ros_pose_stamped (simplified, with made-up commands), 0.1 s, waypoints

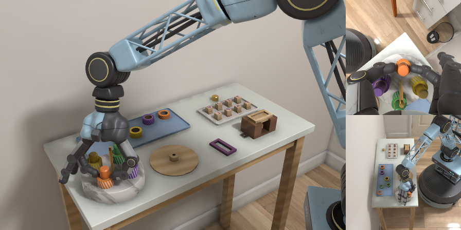R 699 54 67, 2 31 -95, 100 7 5, 33, tips 0 -30 158, 30 95 176, 0 26 161, -30 95 176. Camera 368 702 676, 19 -83 -52, -98 -22 -1
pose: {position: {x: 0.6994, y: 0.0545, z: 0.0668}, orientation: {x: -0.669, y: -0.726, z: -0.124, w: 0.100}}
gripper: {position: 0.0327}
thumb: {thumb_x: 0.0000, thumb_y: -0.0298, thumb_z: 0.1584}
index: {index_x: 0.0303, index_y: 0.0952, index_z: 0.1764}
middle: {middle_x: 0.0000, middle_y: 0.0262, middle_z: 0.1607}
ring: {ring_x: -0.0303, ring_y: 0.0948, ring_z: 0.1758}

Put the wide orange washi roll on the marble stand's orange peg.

pose: {position: {x: 0.6991, y: 0.0554, z: 0.0650}, orientation: {x: -0.671, y: -0.724, z: -0.124, w: 0.098}}
gripper: {position: 0.0178}
thumb: {thumb_x: 0.0000, thumb_y: -0.0277, thumb_z: 0.1571}
index: {index_x: 0.0303, index_y: 0.0954, index_z: 0.1765}
middle: {middle_x: 0.0000, middle_y: 0.0214, middle_z: 0.1592}
ring: {ring_x: -0.0303, ring_y: 0.0949, ring_z: 0.1757}
